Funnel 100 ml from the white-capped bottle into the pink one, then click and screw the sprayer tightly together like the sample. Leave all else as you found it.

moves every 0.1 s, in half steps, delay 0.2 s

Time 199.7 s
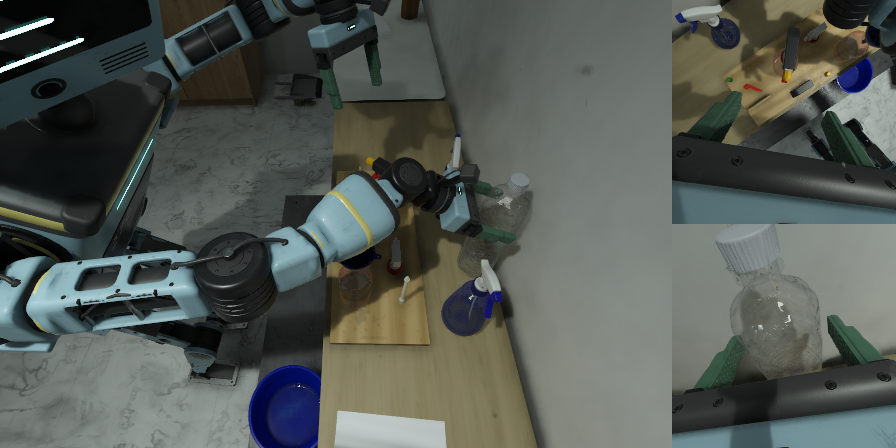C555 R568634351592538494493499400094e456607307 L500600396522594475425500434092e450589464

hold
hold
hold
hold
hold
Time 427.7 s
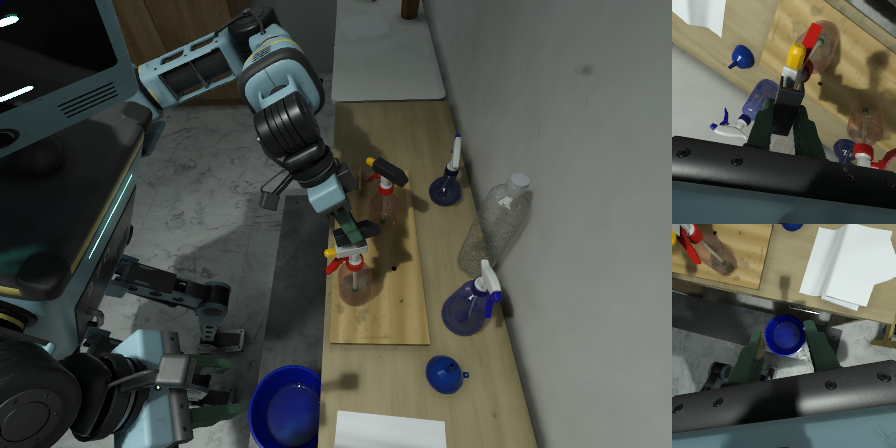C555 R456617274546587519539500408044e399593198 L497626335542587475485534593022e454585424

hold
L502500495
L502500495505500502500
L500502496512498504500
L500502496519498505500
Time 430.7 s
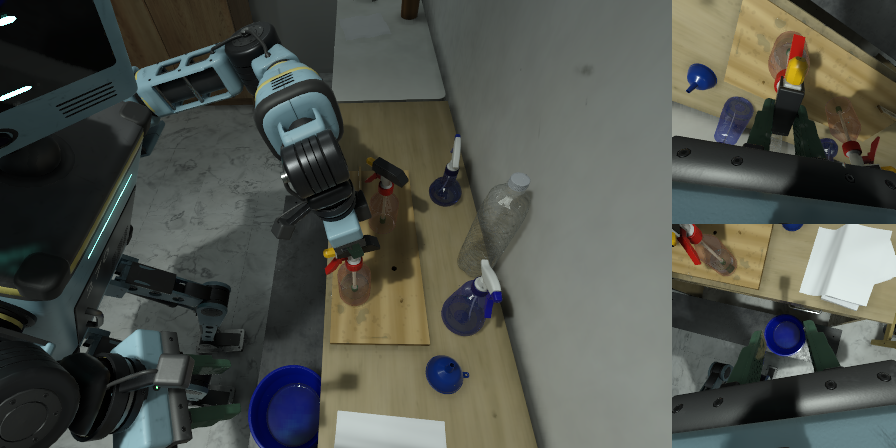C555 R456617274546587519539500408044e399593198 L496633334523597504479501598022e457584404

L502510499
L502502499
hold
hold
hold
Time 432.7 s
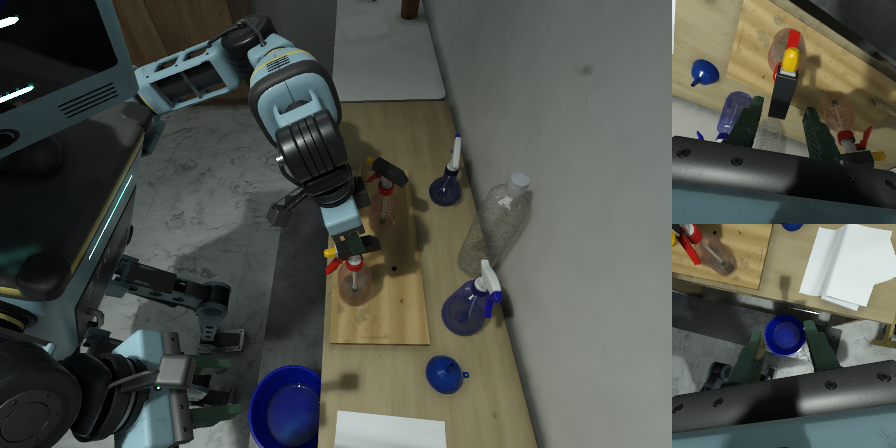C555 R456617274546587519539500408044e399593198 L495625336523597504479501598046e456580406

L440484596
L440484596
L447486587
L454490577
L466494555
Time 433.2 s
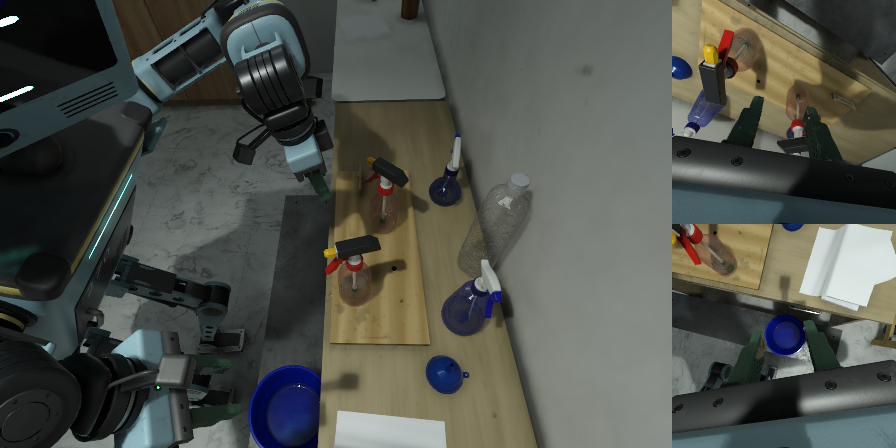C555 R456617274546587519539500408044e398593198 L481617359523597504479501598046e449575431

L479496533
L491498515
hold
hold
hold
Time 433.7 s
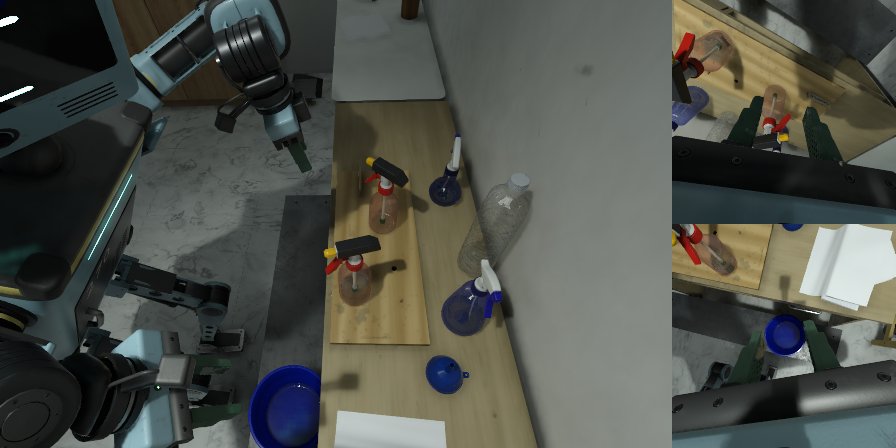C555 R456617274546587519539500408044e398593198 L474616373523597504479501598046e443576444

hold
hold
hold
hold
hold
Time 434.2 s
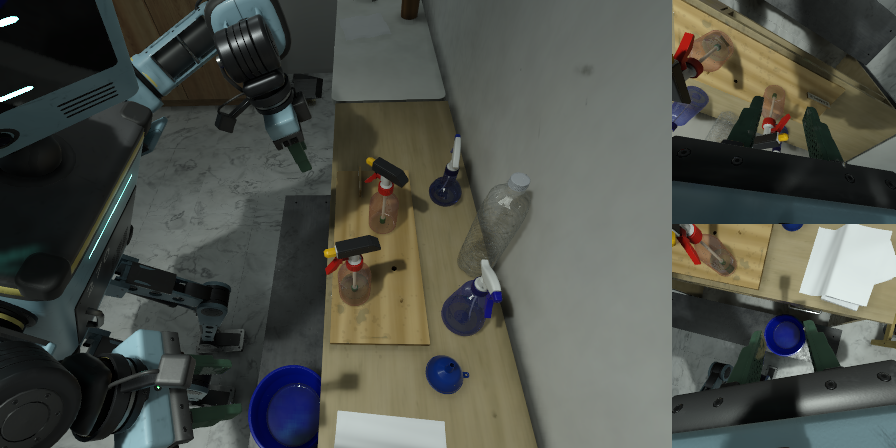C555 R456617274546587519539500408044e399593198 L474616373523597504479501598046e443576444

hold
hold
hold
hold
hold
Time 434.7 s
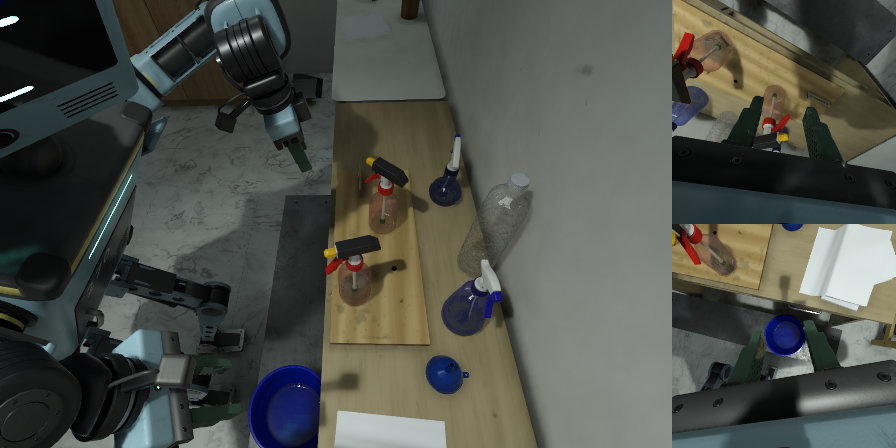C555 R456617274546587519539500408044e399593198 L474616373523597504479501598046e443576444

hold
hold
hold
hold
hold
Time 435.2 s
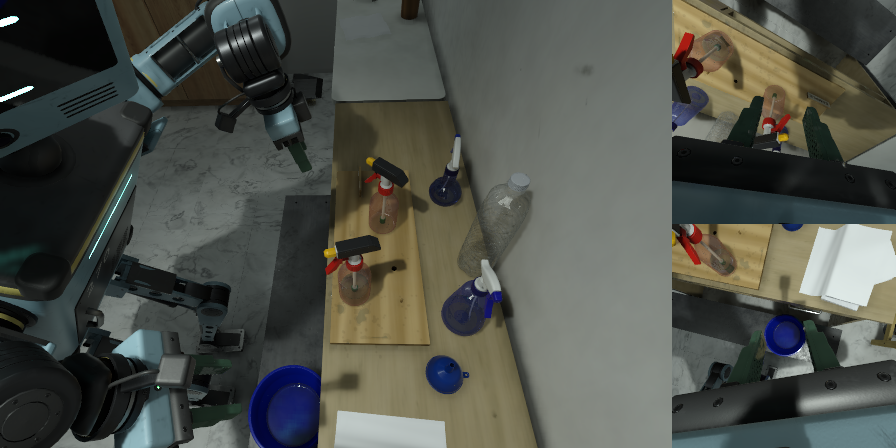C555 R456617274546587519539500408044e399593198 L474616373523597504479501598046e443576444

hold
hold
hold
hold
hold
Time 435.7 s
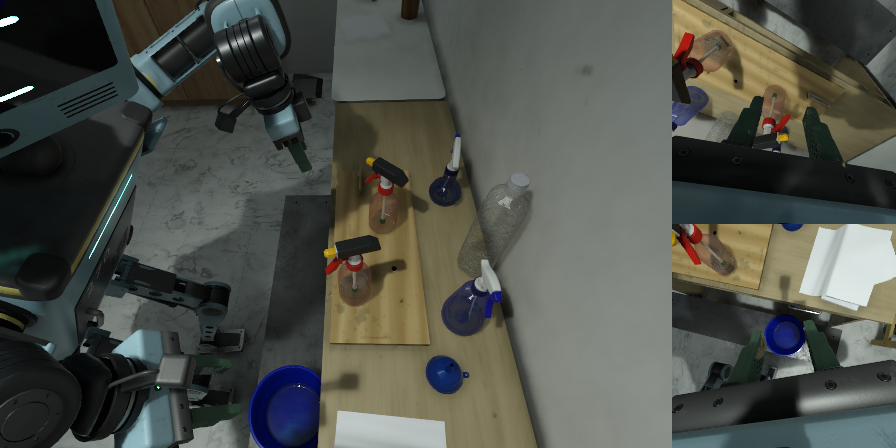C555 R456617274546587519539500408044e399593198 L474616373523597504479501598046e443576444

hold
hold
hold
hold
hold
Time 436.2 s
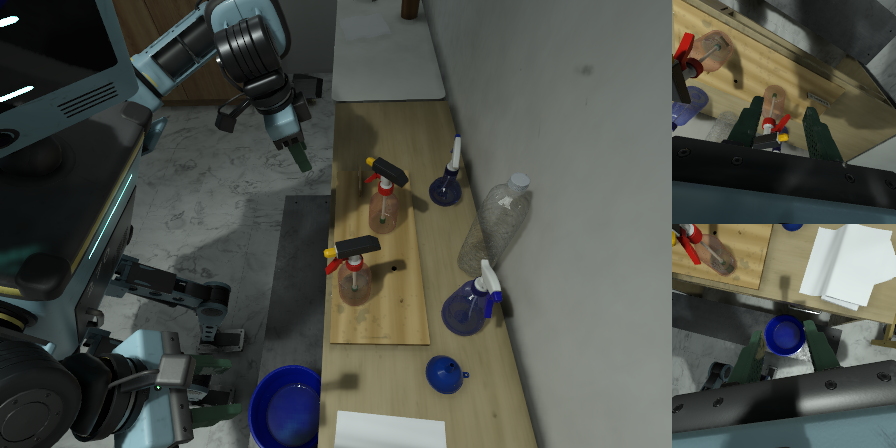C555 R456617274546587519539500408044e399593198 L474616373523597504479501598046e443576444

hold
hold
hold
hold
hold
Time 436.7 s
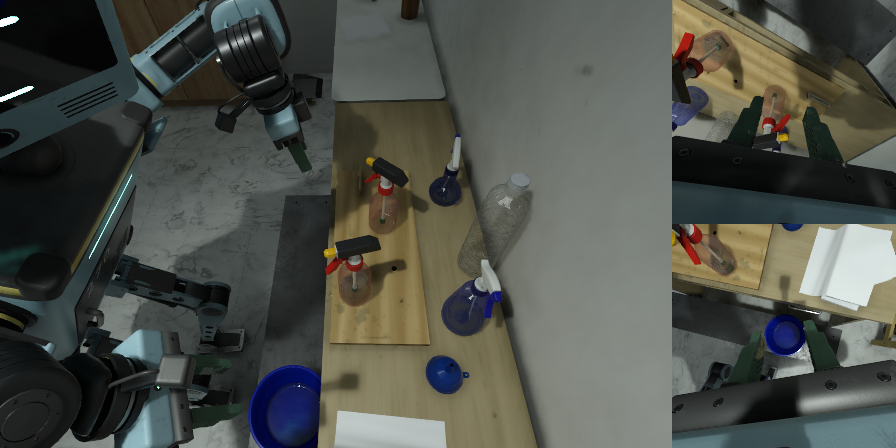C555 R456617274546587519539500408044e399593198 L474616373523597504479501598046e443576444

hold
hold
hold
hold
hold
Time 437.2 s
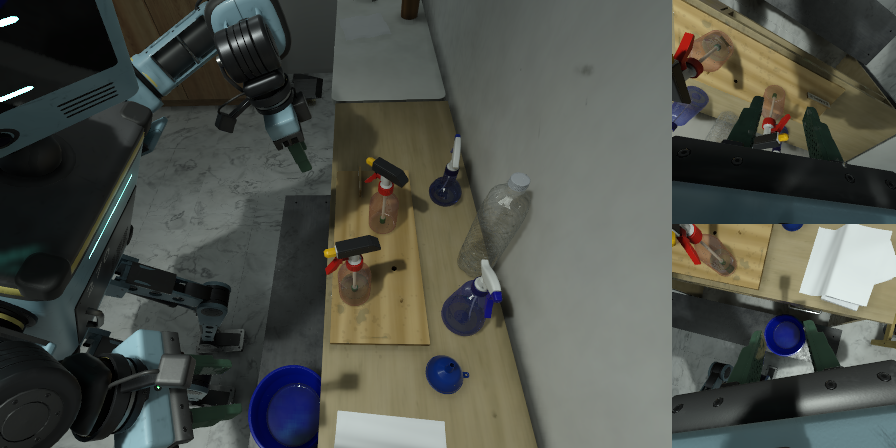C555 R456617274546587519539500408044e399593198 L474616373523597504479501598046e443576444

hold
hold
hold
hold
hold
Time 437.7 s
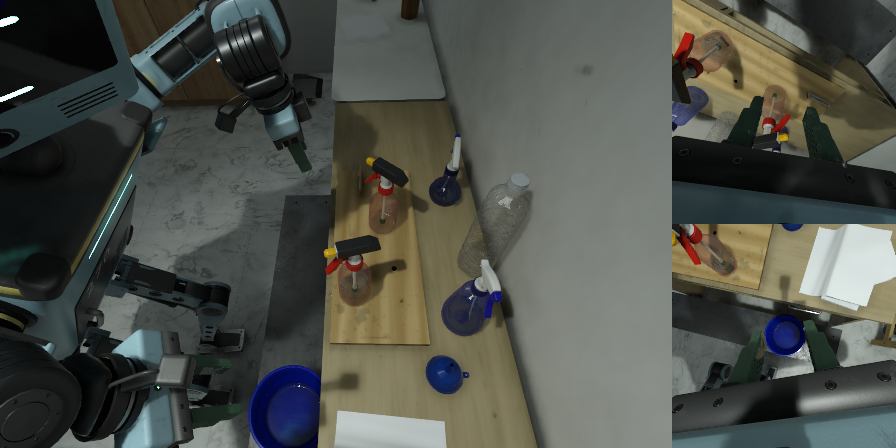C555 R456617274546587519539500408044e399593198 L474616373523597504479501598046e443576444

hold
hold
hold
hold
hold
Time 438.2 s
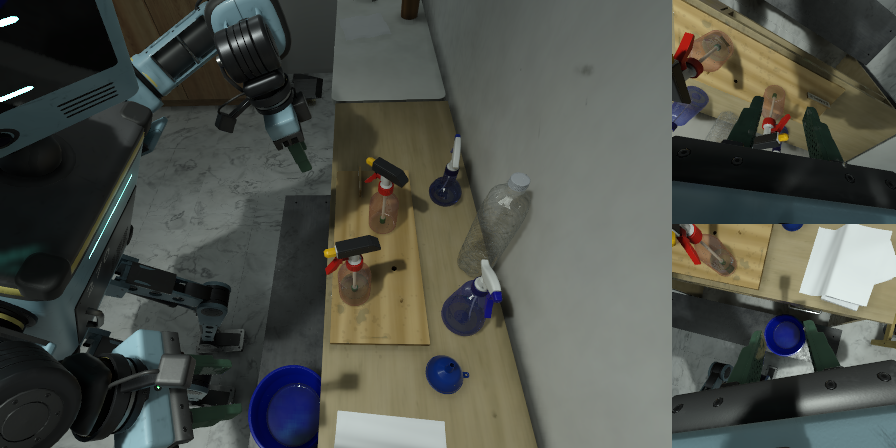C555 R456617274546587519539500408044e399593198 L474616373523597504479501598046e443576444

hold
hold
hold
hold
hold
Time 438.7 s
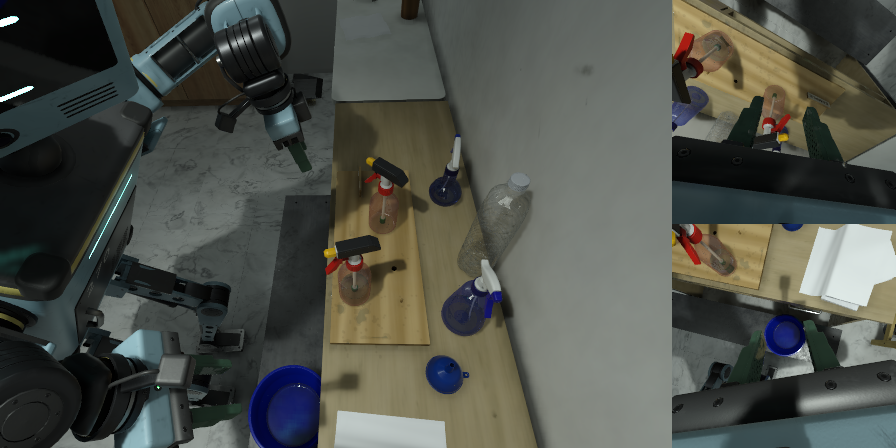C555 R456617274546587519539500408044e399593198 L474616373523597504479501598046e443576444

hold
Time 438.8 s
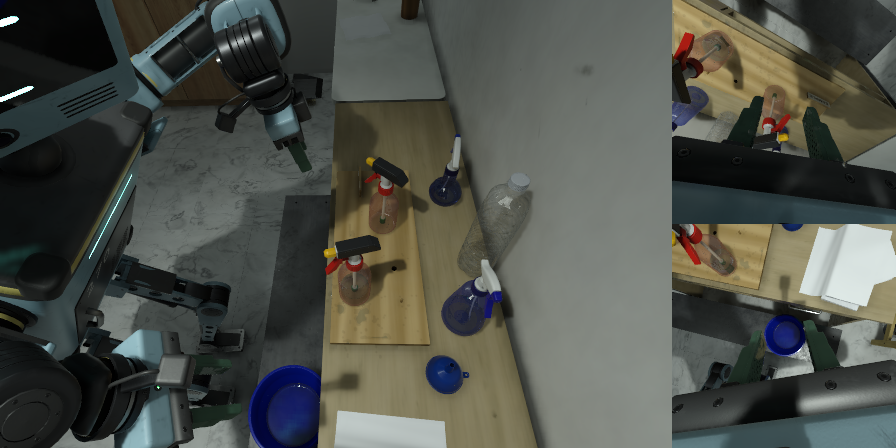C555 R456617274546587519539500408044e399593198 L474616373523597504479501598046e443576444

hold
hold
hold
hold
hold
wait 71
done
